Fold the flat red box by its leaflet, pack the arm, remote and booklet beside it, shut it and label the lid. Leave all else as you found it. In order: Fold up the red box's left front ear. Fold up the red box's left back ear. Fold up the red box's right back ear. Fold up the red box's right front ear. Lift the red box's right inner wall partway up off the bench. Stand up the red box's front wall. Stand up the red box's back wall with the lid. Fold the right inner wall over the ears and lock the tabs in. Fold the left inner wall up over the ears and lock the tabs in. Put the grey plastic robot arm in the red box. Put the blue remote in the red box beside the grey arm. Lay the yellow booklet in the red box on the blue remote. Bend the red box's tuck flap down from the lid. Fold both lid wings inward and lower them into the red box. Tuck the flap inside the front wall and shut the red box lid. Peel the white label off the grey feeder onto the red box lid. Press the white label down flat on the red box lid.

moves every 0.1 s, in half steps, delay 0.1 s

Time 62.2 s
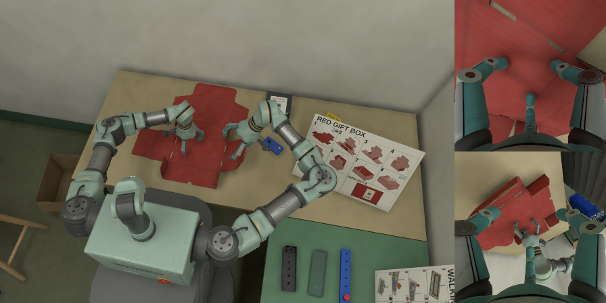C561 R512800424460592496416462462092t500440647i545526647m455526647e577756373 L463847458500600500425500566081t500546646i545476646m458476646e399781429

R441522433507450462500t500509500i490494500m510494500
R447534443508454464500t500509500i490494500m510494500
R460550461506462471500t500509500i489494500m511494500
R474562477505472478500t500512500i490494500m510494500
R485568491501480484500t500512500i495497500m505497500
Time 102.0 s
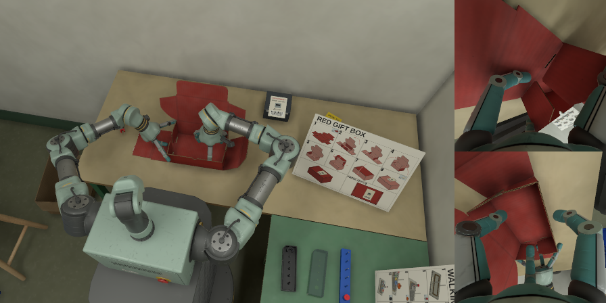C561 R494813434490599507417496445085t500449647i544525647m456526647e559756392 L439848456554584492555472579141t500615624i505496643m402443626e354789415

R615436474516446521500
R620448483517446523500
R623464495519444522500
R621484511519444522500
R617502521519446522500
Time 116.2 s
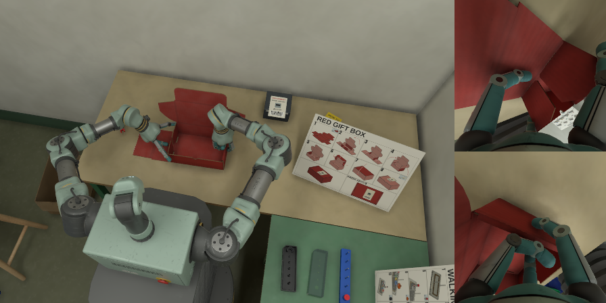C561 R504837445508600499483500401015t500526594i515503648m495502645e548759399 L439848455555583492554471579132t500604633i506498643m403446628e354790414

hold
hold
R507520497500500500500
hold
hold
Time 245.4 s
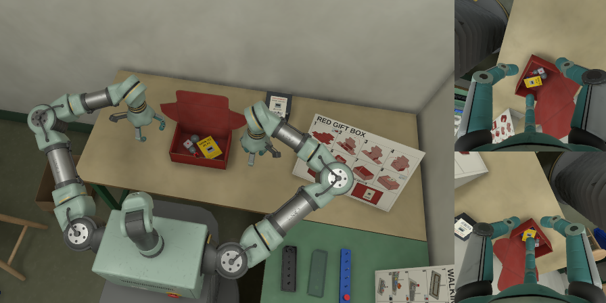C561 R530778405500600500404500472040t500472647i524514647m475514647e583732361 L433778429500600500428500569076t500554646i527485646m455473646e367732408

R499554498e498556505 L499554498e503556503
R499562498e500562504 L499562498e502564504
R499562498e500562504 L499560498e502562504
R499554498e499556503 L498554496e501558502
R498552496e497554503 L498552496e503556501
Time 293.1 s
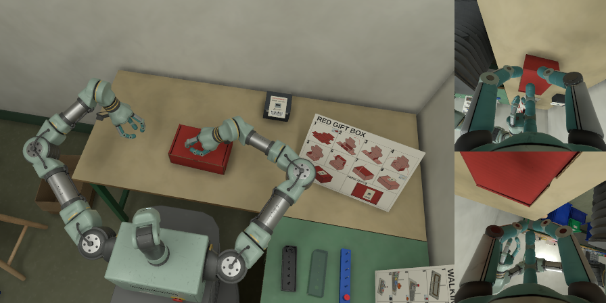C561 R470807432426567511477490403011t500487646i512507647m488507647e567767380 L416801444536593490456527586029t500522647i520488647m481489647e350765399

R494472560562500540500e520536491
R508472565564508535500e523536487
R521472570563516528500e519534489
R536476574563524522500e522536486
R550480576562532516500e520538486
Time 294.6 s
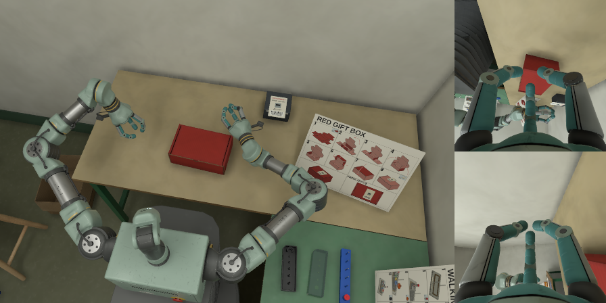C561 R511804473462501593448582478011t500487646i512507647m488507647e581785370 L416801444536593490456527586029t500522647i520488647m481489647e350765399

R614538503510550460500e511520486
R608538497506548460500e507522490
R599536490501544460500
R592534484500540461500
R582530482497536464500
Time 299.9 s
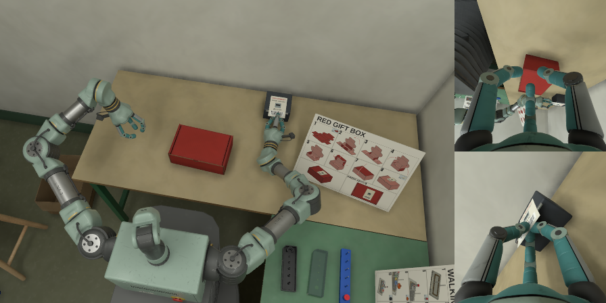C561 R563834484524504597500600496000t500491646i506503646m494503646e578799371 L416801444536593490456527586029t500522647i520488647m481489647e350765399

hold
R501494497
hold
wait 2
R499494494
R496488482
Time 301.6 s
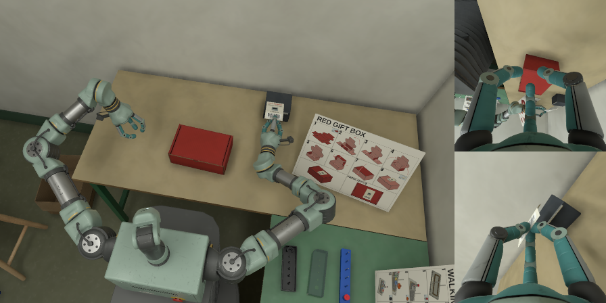C561 R556815467522504598500600496000t500492646i505504646m494504646e587788361 L416801444536593490456527586029t500522647i520488647m481489647e350765399

R389488487500482500500
R388488490500482500500
R388490490498482501500
R388490490500482500500e459498550
R388492490500482500500
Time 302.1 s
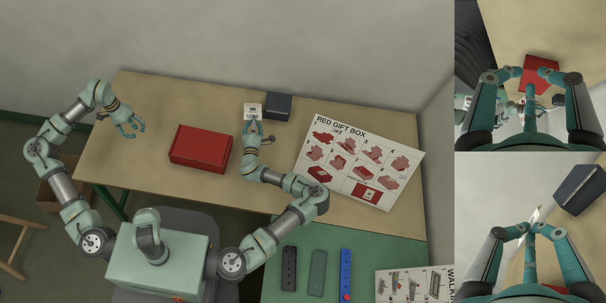C561 R532812465509504599500600496000t500492646i505504646m494504646e582788368 L416801444536593490456527586029t500522647i520488647m481489647e350765399

R388492492500482500500
R388492492498482501500
R388492492498482501500
R390490491500482500500
R404490491500484500500e449496543
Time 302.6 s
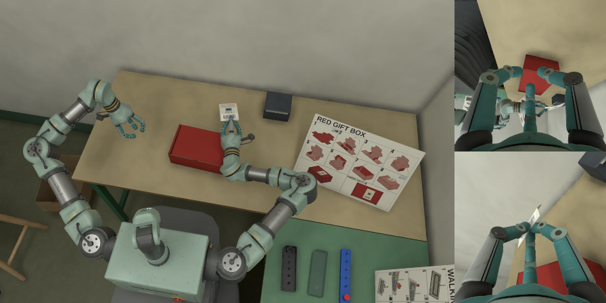C561 R508811463496505600501600495000t500492646i505504646m494504646e572788378 L416801444536593490456527586029t500522647i520488647m481489647e350765399

R422492492500488500500
R451494494500492500500
hold
hold
hold
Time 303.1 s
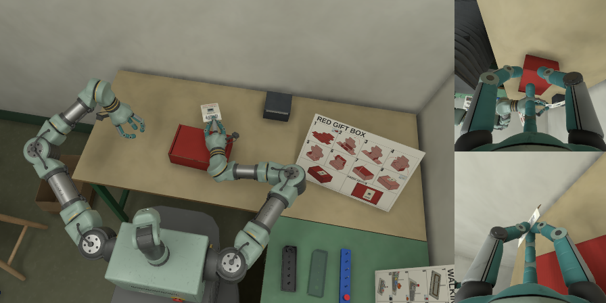C561 R492810462488506599501600495000t500492646i505504646m494504646e565788384 L416801444536593490456527586029t500522647i520488647m481489647e350765399

hold
hold
hold
R504498498
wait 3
B500501499
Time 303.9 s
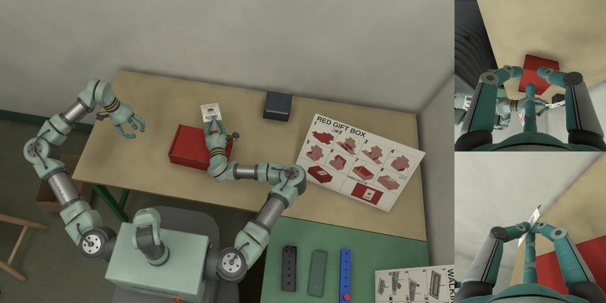C561 R493810462488505599501600495000t500492646i505504646m494504646e565788384 L416801444536593490456527586029t500522647i520488647m481489647e350765399

B497507491
B493518477
B489530460
B486542446
B483551436
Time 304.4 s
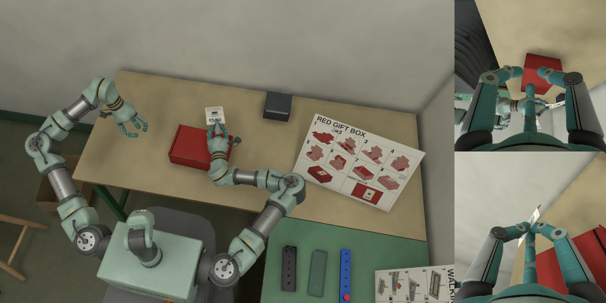C561 R497810456498505600500600495000t500492646i505504646m494504646e560788371 L419801445535593486465526590029t500522647i520488647m481489647e348765407

B482556429
B482557427
B482555430
B484549437
B487541448
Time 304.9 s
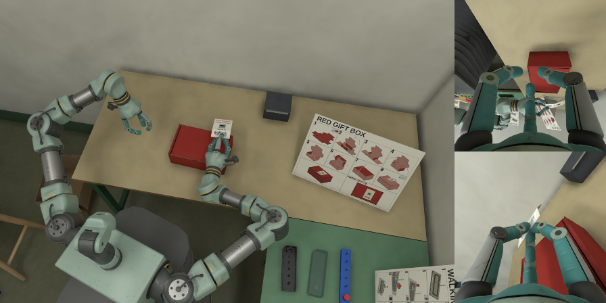C561 R501810440521505598500600495000t500492646i505504646m494504646e546788345 L423801447531593479486527595029t500522647i520488647m481489647e346765424

B490529462
B494516478
hold
hold
hold
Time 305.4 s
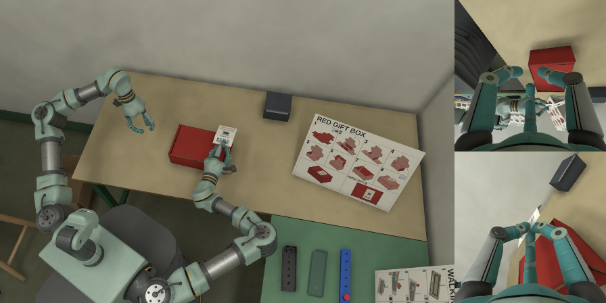C561 R503810433530505595499600495000t500492646i505504646m494504646e537788332 L426801448529593476495527596029t500522647i520488647m481489647e348765434

hold
hold
hold
hold
hold
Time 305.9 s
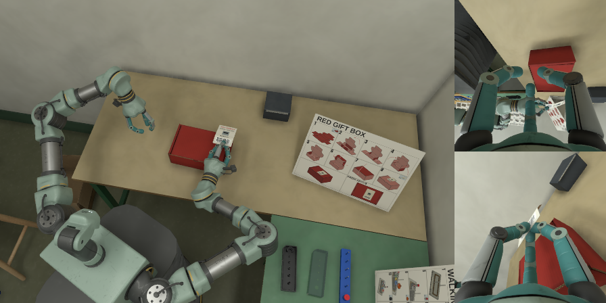C561 R503810433530505595499600495000t500492646i505504646m494504646e536788332 L426801448529593476495527596029t500522647i520488647m481489647e347765434

R477500497 L522494501507486501500t500496500i496502500m504502500
R450504496 L543492507512470503500t500495500i496503500
R424508497498498501500 L561490509517458503500t500495500i495503500m504502500
R418510498 L567488511519454502500t500495500i495503500m504502500
R418512498496498502500 L568488513519454502500t500495500i495503500m504502500
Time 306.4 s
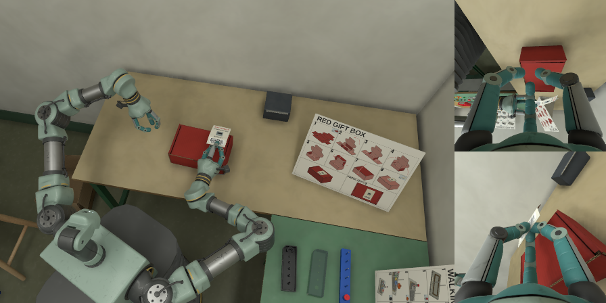C561 R493811433529506595499600494000t500492646i505504646m494504646e532792339 L434800450530595489475519595018t500517647i515491647m485491647e352764435

R424516497492498502500 L568488513520454504500t500497499i496502498m504502498
R446522498482498504500e471500537 L568488513520454504500t500492497i490506495m510506495
R472526497472500506500 L568490513520454504500t500498499i497502499m502502499
R493526499464500508500 L571490511519454502500t500495498i494503497m505503497
R499528498464500508500 L576494512519456502500t500503502i504497503m497498503
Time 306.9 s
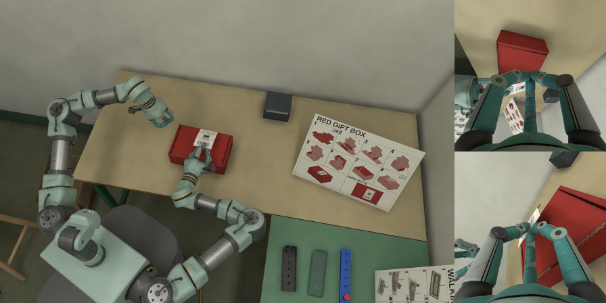C561 R483816433528518594496598483000t500492646i505504646m494504646e527794345 L447799454528596510447506585003t500510645i508496644m491495644e362761435

R499526498475500507500 L589500512519460502500t500503502
R498526496486500504500 L598512512514466502500
R498518496 L605524509510478502500
L604534507t500501500i501500500
L601542505503496501500
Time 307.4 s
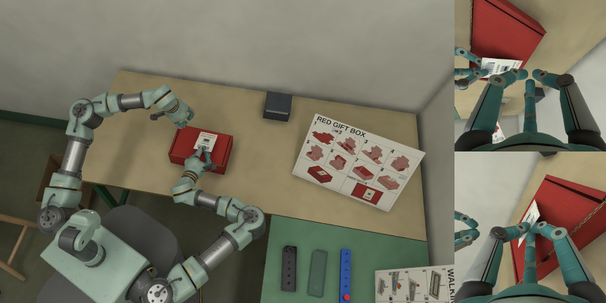C561 R483822433527532591493595469000t500492646i505504646m494504646e527790346 L466801458521594526428497569010t500513647i511493647m489494647e383758432

L592544504502498499500
R499496498 L574550499
L555554495
L538556492
L527552492
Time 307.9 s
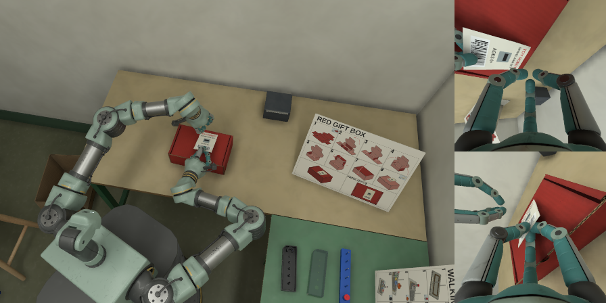C561 R483822433527532591493595469000t500492646i505504646m494504646e527790346 L483812458521594526427497568010t500513647i511493647m489494647e402764429

L515534495
L507516497
L501502497
hold
hold
hold
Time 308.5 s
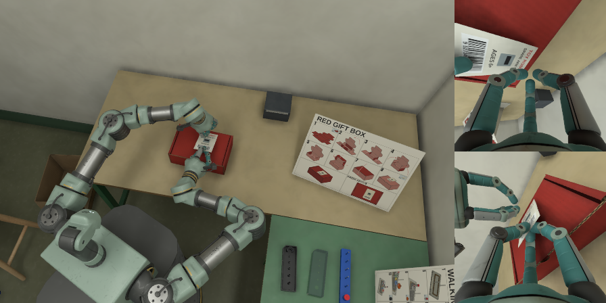C561 R483822433527532591493595469000t500492646i505504646m494504646e527790346 L487818458521594527427497568010t500513647i511493647m489494647e405769428

hold
R497498499 L497498499
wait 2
R497498497 L497512499
R496498495 L497526499
L497536499
R497496497 L499534498
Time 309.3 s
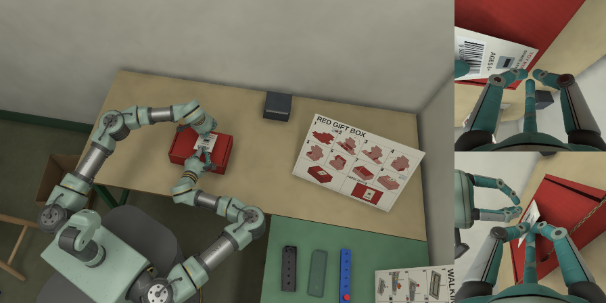C561 R482822433527532591493595469000t500492646i505504646m494504646e527791347 L486821458521594527427497568010t500513647i511493647m489494647e405770429

L499526498
L499522498
L497520499
L497518499
L497514499
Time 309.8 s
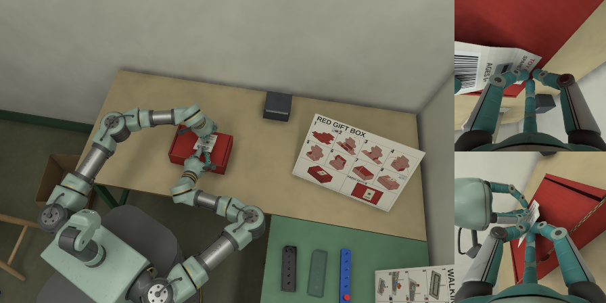C561 R482822433527532591493595469000t500492646i505504646m494504646e526791347 L486826458521594527427497568008t500513647i509495645m489494647e404774429

Li505498503
hold
Li507497504
Lt500501501i508497504
Li509497505
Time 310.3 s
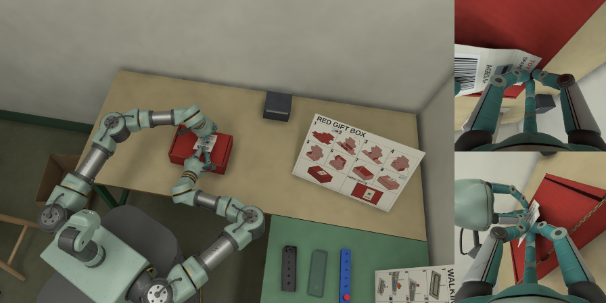C561 R482822433527532591493595469000t500492646i505504646m494504646e526791347 L486827458521594527427497568007t500513646i507495644m489494647e404774430

Rt500505497i494496496m507496496 Li510496505
Rt500501500i499500500m501500500 Li511496505
Rt500498500i501501500m499501500
Rt500497500i502501500m497501500 Li512496506
Rt500496499i503501499m496502499 Lt500502501i513495506
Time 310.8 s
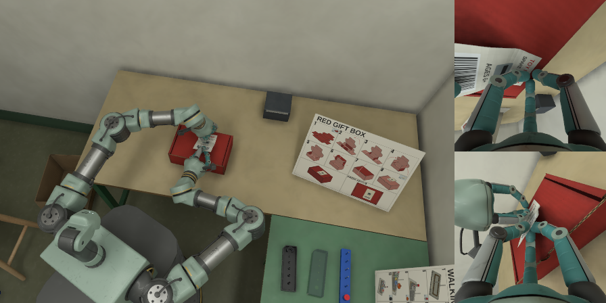C561 R482822433527532591493595469002t500490647i507505646m493504647e526791347 L486826458521594527427497568007t500513646i507495644m489494647e404774430

Rt500493500i507503500m491505500 Li514495506
Rt500492500i509505500m488506500 Li515494506
Ri509504500m487506500 Li516494507
Ri505503501m486504501 Li516493507
Rm487503502 Li517493507
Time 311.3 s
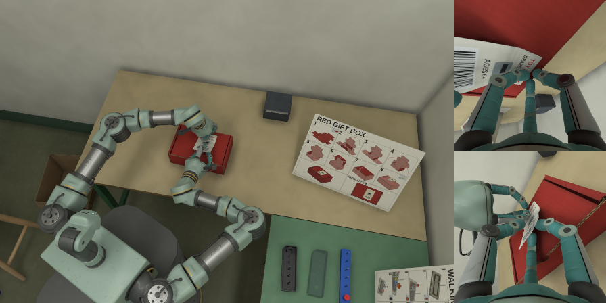C561 R483822433528532591493595469020t500481646i516509646m487510644e527791346 L487826458521594527427497568008t500514647i509495645m489494647e404774430

Rm488502502 Li517492507
Rm494501501 L497512499
R498498492m497500501 Li517492507
R497496479 Lt500499500
R495494465m500499501 Li518491507
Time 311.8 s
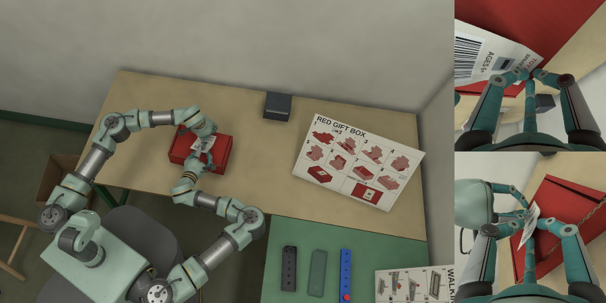C561 R482822432527532591493595469029t500480646i518510647m476513647e527791347 L486826458521594527427497568009t500514647i510495646m489494647e404774429

R493490457m503497500
R500488452m506495499 Li518491507
R517486455m507495498
R546488461498500501500m505498499
R570486466 Li518492506
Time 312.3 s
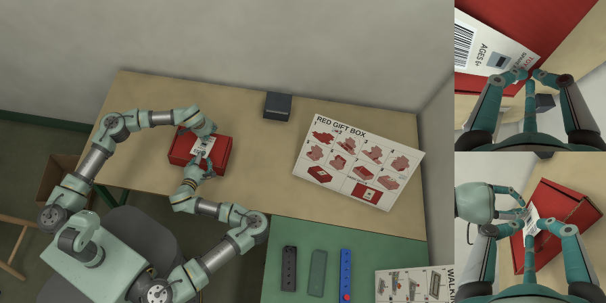C561 R483820424527532591493595469026t500480646i518510647m480510647e529791343 L486826458522594527427497568010t500513647i511493646m489494647e404774430

R590484466m502500500
R597482467e558470396
R591484469e546472404
R578486473e536480415
R555490481e525488438
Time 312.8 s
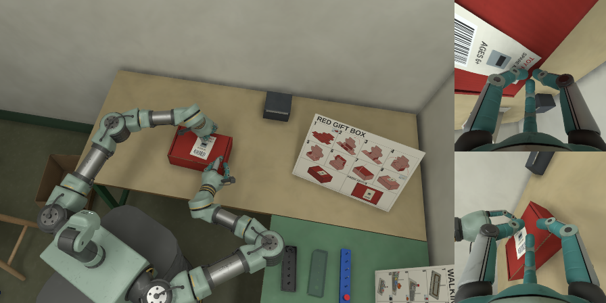C561 R502817417527533591493595468024t500480646i518510647m482510647e540786325 L486826458521594527427497568010t500513647i512494646m489494647e404774430

R530494489e513492466
Li518491507
hold
R498500501
hold
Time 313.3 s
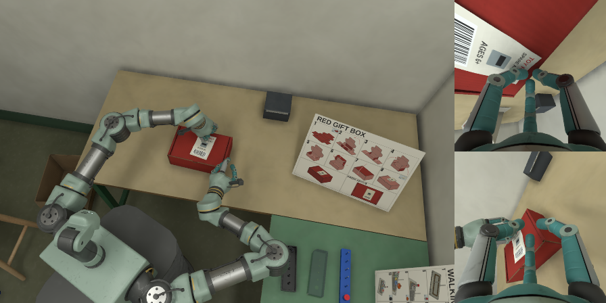C561 R507817415527533591493594468024t500480646i518510647m482510647e543784317 L486826458521594527427497569010t500513647i512494646m489494647e404774430

hold
Li518490508
R499498503
hold
hold
hold
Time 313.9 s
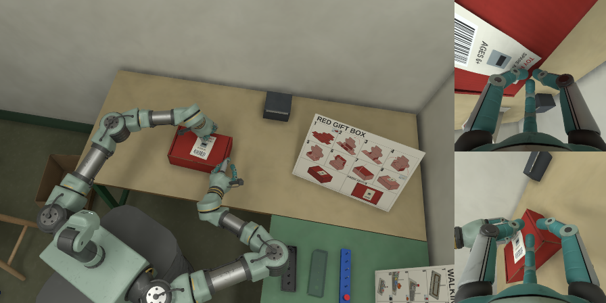C561 R508817415527533591493595468024t500480646i518510647m482510647e543784317 L486826457521594527427497569010t500513647i511494647m489494647e404774430

L497506499
L497496497
L495484494
L493478485i518490505
L489478472i515492504
L487484457i509496501
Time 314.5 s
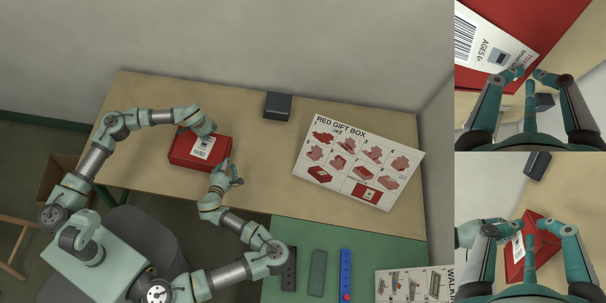C561 R508817416527533590493594468024t500480646i518510647m482510647e543784317 L486823457521594527427497568019t500513647i523487652m489494647e404771430

L487488451i501500499
L487490451i488507496
L489492466i485508495
Li487507495
hold
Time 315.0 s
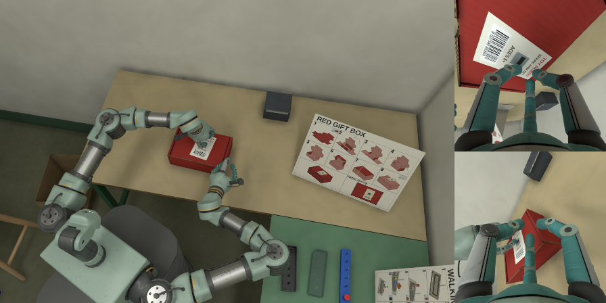C561 R508817415527533591493594468024t500480646i518510647m482510647e543784317 L484822448521594527427497568016t500513647i519490650m489494647e401770430

hold
L499498494491488504500t500504500i502499500m496498500
L499498489484478507500t500512500i509494500m489494500
L500498485477468513500t500519499i516490500m482490500
R497498499 L501500482475466513500t500520499i518489500m481489500
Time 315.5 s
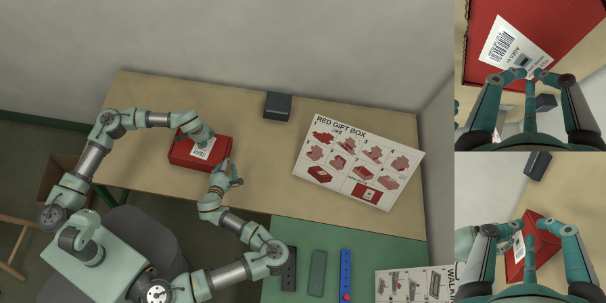C561 R508817415527533590493594468024t500480646i518510647m482510647e543784317 L484821447518595524424498564018t500518647i515492647m486492647e403769430

L499500483474464514500t500514500i514492500
L500500485474466514500
L498500486477468513500t500503500
L499502487480474509500
L498506490487482506500
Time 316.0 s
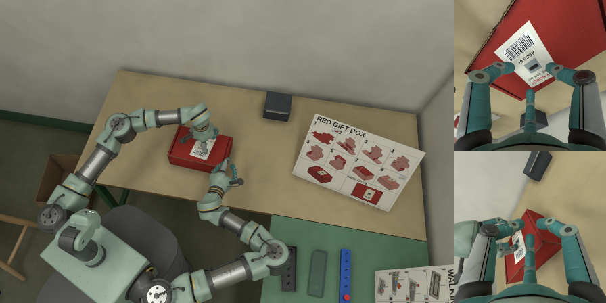C561 R508817415527533590493594468024t500480646i518510647m482510647e543784317 L484822444504600508410500544060t500538647i533481647m467481647e412768424

L498510495
L497510497
L497510499
L497510499500500500500
L497510499
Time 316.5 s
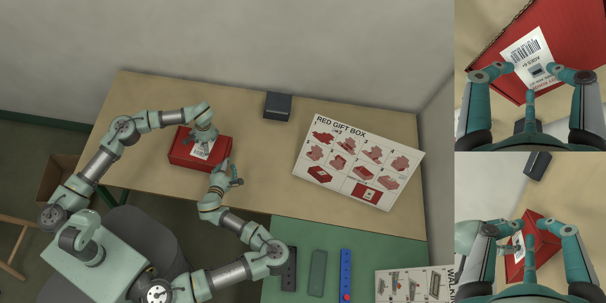C561 R508817415527533591493594468024t500480646i518510647m482510647e543784317 L484824442501600503407499536061t500539646i533481647m467481647e415770423

L497508497
L497508497
L496506500
L496506500
L497506499
